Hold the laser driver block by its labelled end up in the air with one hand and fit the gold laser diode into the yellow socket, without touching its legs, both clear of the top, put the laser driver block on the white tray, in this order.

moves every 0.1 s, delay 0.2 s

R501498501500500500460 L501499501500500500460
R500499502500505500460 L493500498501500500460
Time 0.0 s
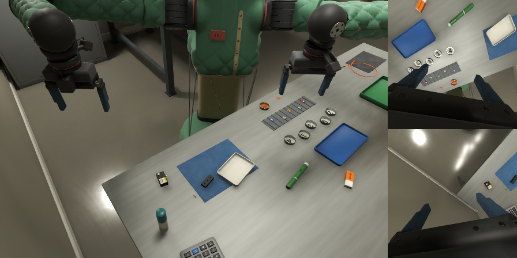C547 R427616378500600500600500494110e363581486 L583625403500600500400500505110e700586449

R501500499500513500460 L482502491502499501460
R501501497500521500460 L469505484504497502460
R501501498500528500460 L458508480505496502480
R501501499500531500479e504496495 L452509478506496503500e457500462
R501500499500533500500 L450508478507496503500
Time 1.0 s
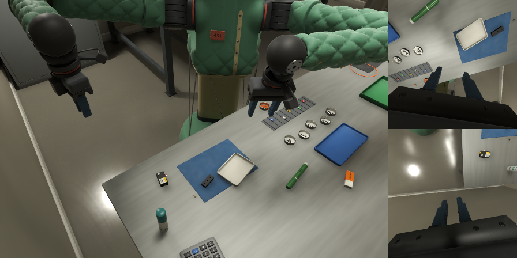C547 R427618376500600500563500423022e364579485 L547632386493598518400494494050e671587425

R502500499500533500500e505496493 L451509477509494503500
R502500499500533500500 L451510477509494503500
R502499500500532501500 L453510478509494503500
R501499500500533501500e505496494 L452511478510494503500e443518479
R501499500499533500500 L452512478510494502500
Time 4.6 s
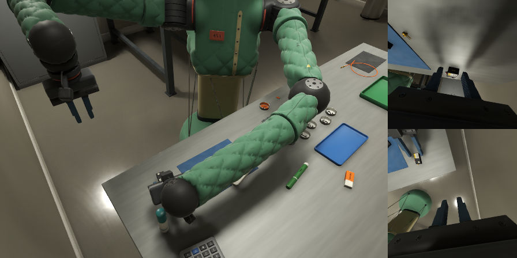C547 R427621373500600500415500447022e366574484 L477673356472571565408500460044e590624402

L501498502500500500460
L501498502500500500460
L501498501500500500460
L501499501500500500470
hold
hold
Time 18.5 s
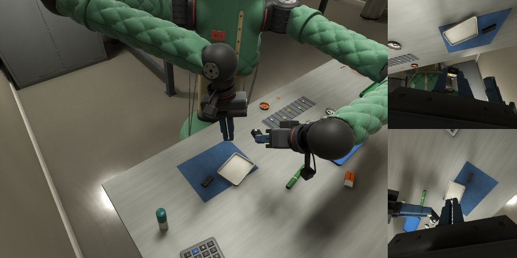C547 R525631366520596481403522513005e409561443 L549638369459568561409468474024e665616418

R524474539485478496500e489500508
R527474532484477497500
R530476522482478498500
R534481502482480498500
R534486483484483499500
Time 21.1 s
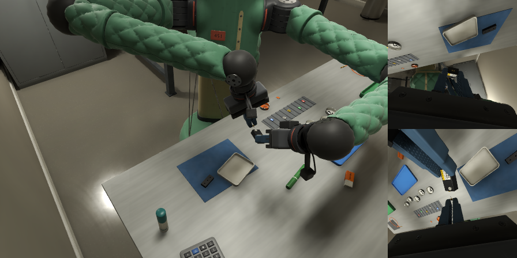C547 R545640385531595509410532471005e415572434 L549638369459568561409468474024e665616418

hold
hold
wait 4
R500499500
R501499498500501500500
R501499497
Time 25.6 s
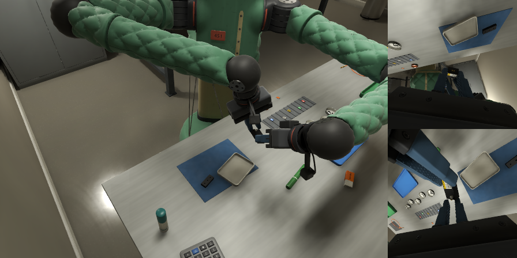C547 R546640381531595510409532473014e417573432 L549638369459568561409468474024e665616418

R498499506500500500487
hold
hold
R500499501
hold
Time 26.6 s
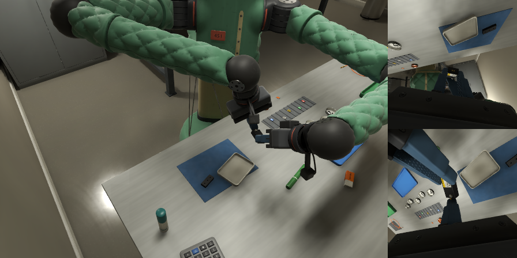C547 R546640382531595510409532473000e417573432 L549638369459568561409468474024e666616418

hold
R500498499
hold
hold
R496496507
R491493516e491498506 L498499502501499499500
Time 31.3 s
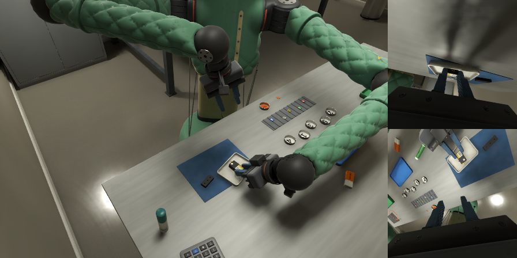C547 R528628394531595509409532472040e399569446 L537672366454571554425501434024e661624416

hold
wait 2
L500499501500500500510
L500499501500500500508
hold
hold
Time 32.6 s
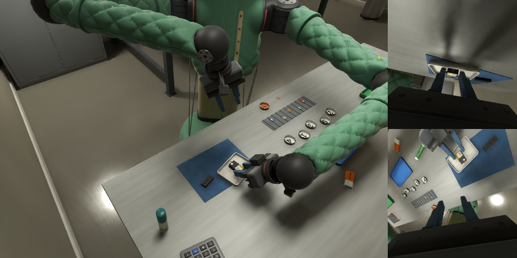C547 R528628394531595509409532472040e399569446 L537671366454571553425501434032e661624416

L504465497500500500518
L506454494e495481496
L507449492e494479497
L508451492e493480497
L507461494
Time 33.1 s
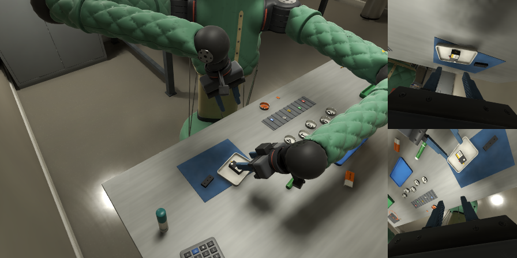C547 R528628394531595509409532472040e399569446 L539655364454571553425501434050e662617416

L505472495
L502484497
L501493500
L500497502
hold
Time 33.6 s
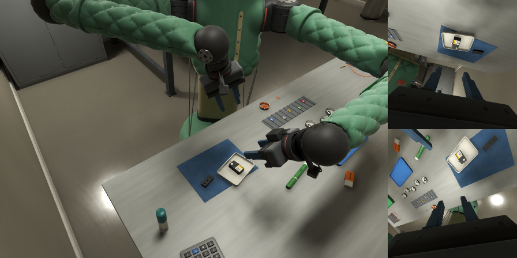C547 R528628394531595509409532472040e399569447 L542640361454571553425501434050e661609416

hold
L500499501
hold
hold
hold
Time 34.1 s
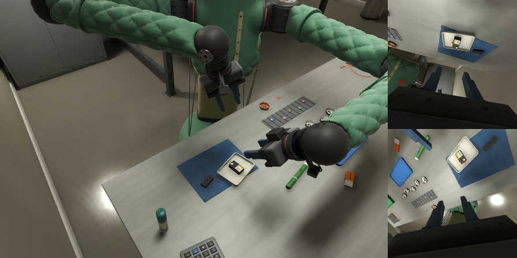C547 R528628394531595509409532472040e399569447 L542640361454571553425501434050e661609416

hold
hold
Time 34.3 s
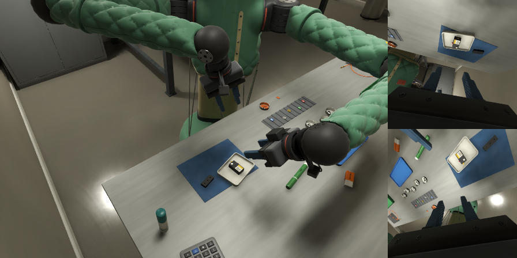C547 R528628394531595509409532472040e399569447 L542640361454571553425501434050e661609416

hold
L500499501
done
